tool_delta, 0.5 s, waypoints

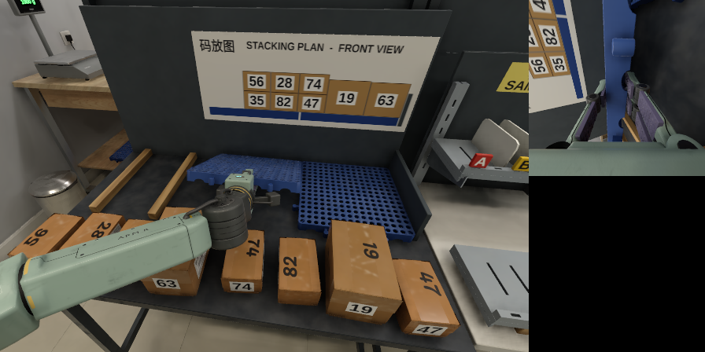R -41 405 504, 9 38 92, -4 92 -38, 26. Base. Head -1 38. Camera 1353, 0 61 79, 100 0 0

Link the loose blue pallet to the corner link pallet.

R503508511475499500539 B500500500 E499500
